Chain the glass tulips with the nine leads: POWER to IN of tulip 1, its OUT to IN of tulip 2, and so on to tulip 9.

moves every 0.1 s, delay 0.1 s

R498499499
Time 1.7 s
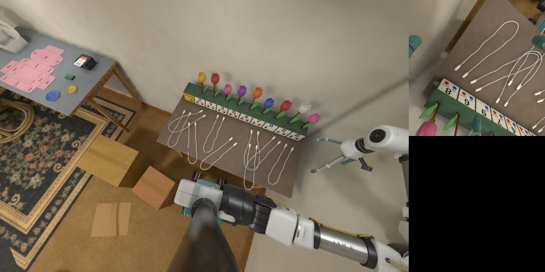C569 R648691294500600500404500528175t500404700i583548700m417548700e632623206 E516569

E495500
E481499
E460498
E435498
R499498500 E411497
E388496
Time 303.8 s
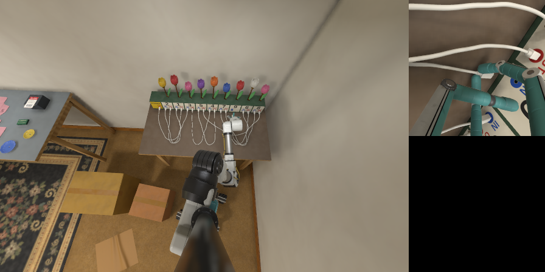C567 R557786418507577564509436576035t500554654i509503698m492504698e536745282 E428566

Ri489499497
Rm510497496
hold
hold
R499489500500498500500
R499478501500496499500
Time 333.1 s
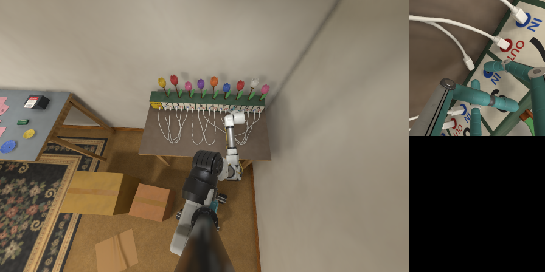C567 R556777426502577564503436577047t500553654i515509699m483508701e542743291 E428566

hold
hold
hold
R500499500
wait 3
R497496498500507499500
R495494497500515499500
R493492496500521500500
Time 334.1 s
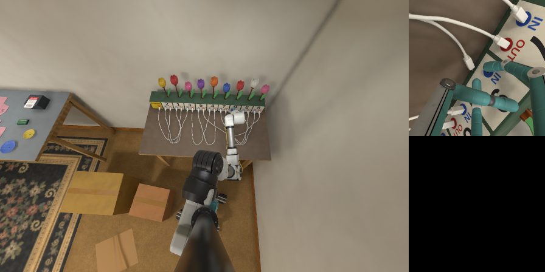C567 R557777427503577564504436577046t500553654i515509699m485508700e541743291 E428566

R492491495500523500500
R493491495500524500500
R494491496500524499500
R494491497500524499500
R494492499500524499500
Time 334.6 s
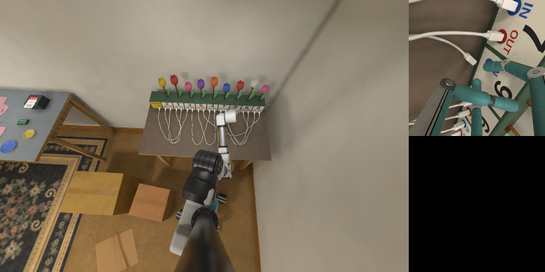C567 R556774425522577560527436572046t500553654i515509699m485508700e527748295 E428566

R493493501500524499500
R493495503500524499500
R492496506500524500500
R493496507500523500500
R495497505500517500500
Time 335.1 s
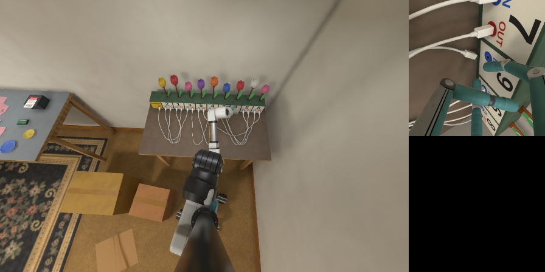C567 R555772425541577549549436559046t500553654i515509699m485508700e513750305 E428566

hold
hold
R500498499
hold
hold
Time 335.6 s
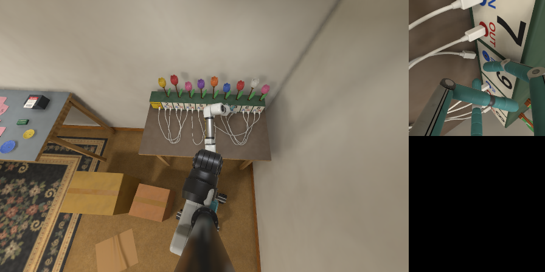C567 R554772426548577542557436551046t500553654i515509699m485508700e507749311 E428566

R500509499
R500519499
R500529498500499500500
R500532498
R500531498
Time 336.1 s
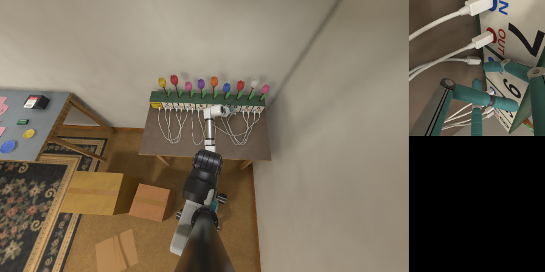C567 R554776426548577542557436551046t500553654i515509699m485508700e507749309 E428566

R501527498
R501517499
hold
hold
hold
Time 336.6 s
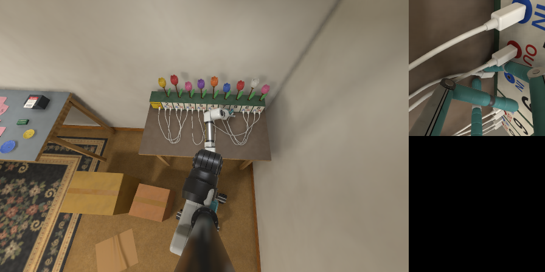C567 R554786426548577543557436552046t500553654i515509699m485508700e507750306 E428566

hold
R500499499
hold
Ri493495499m508496498
hold
Ri493496498m508496498
Ri492495497m507496498
Ri491495497m508496498
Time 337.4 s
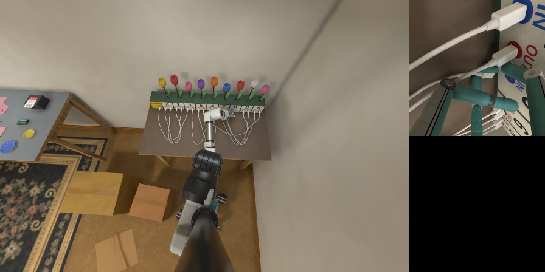C567 R554787426548577543556436552038t500553654i510506699m491505698e507750306 E428566

Rm509495497
Rm510495496
Rm510496496
hold
Rm511497496
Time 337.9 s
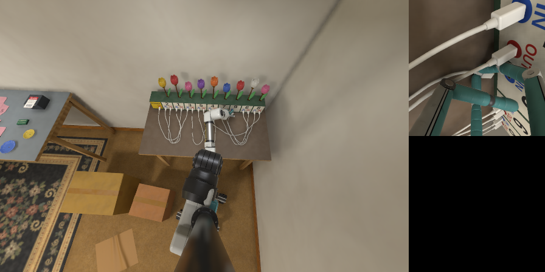C567 R554786426548576543556436552035t500553654i509504698m492504698e507750306 E428566

Rm511498496
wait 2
R501497495500492501500
R502494491500485501500
R503491487500479500500
R504489486501477500500
R504488486501476500500
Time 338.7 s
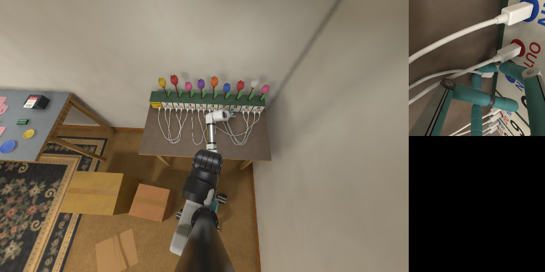C567 R554785424542577548550436558035t500553654i510502698m493503698e511751301 E428566

R504488487501476501500
R505488487500476501500
R505488487500476501500
R504488488500476500500
R504489489500476500500
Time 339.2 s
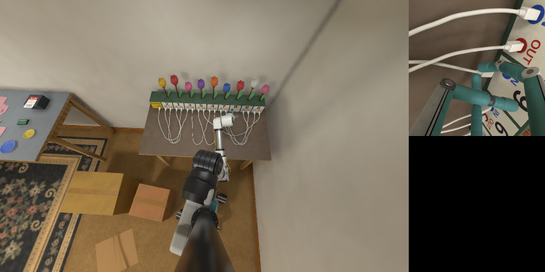C567 R555781420523577560529436571035t500553654i510502698m493503698e526749289 E428566

R505491491500477500500
R507493495500479501500
R505495506500485501500
R503497515
R501499516
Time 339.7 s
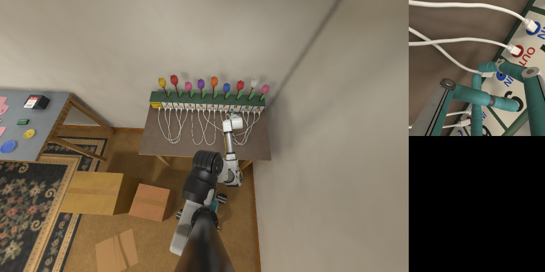C567 R555778418504577564506436576035t500553654i510502698m493503698e542743283 E428566

hold
hold
hold
hold
R500497500m509495497
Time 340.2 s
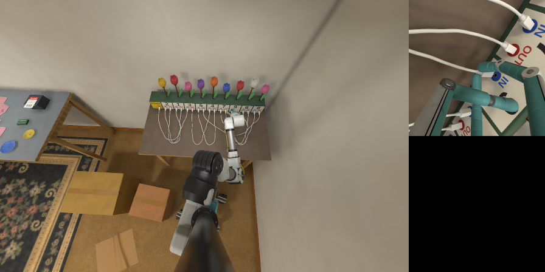C567 R556779422502577564504436577035t500553654i510502698m493503698e544742286 E428566

R501496501i492498498m515493496
R501496502m519491494
R501497502m522493492
R500498503m523495489
R499499503m520501490
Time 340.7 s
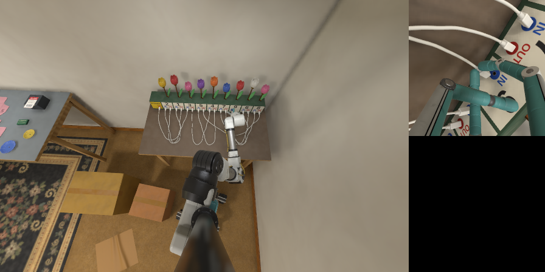C567 R556778423502577564504436577033t500553654i512502699m499497697e544741287 E428566

R499499503
R499499503m482509508
R499498503500499500500m480507510
R498498503
Rm493506504
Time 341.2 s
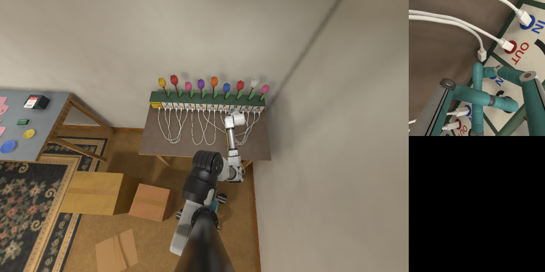C567 R556778424502577564504436577032t500553654i503505698m507495692e545741288 E428566

hold
hold
Ri512503502m482513506
hold
hold
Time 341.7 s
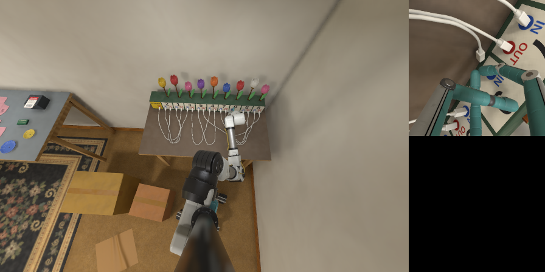C567 R556778425502577564504436577035t500553654i509506699m493503698e545741289 E428566

hold
Rm499501500
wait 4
R498488492500497500500
R495478483500493499500
R486477467500488499500
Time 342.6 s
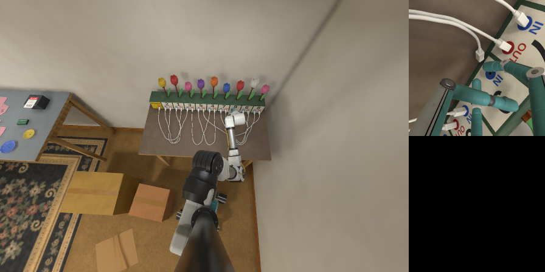C567 R556776424501577564503436577046t500553654i515508700m484509700e545741288 E428566

R477484454500485499500
R472492451501485500500
R473496457501487500500
R482498471
R490499485500495500500
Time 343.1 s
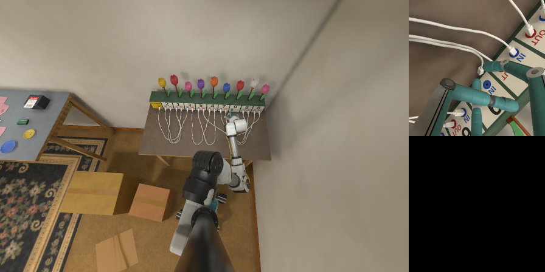C567 R547771408490576564488435575046t500553654i515508700m484509700e550738273 E428566

hold
hold
hold
hold
Ri491495500m510495500
hold
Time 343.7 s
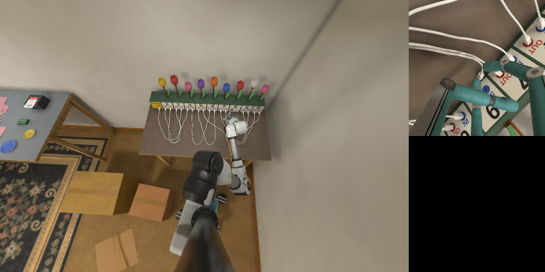C567 R545771406488576563486436575046t500553654i515508700m484509700e550737270 E428566

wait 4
R498499499
hold
hold
hold
R500508504500498500500
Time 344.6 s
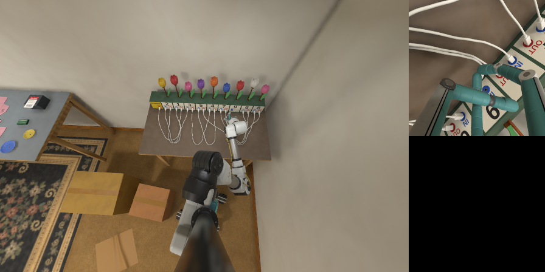C567 R545772406488576563486436575032t500553654i506504700m494504700e550737270 E428566

R501517508500497500500
R502526511500495500500
R501529511500495500500
R500528508500496500500
R500525504
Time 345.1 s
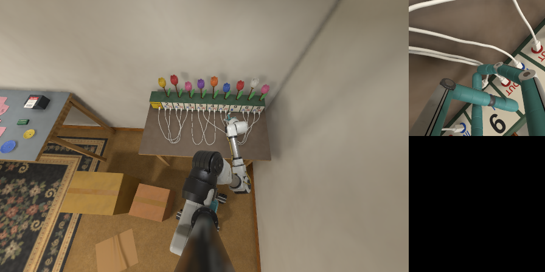C567 R546780409485577562482436575032t500553654i506504700m494504700e551736272 E428566

R499517501
hold
hold
hold
hold
R499499497500504499500
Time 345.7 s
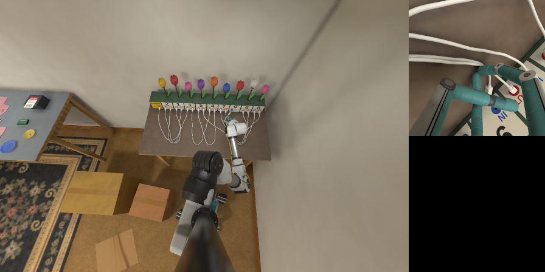C567 R546786410484577562481436574032t500553654i506505700m494504700e550737273 E428566

R501499492500511499500
R501499487500517500500
R502499484500522500500
R503499483500523500500
R503500483500524499500
